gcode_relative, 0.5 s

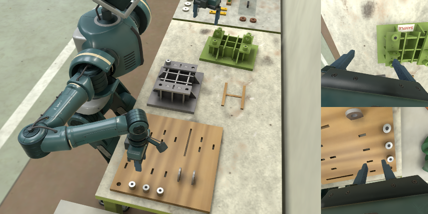R 275 -418 942, 1 1 -100, 1 -100 -1, 40. L 359 440 1019, -1 1 -100, 93 -36 -1, 110. Base. Camera 500 -1037 1875, -17 68 -71, 97 25 0

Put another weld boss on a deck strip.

T1 G91 G1 X-9.5 Y-50.8 Z-22.5
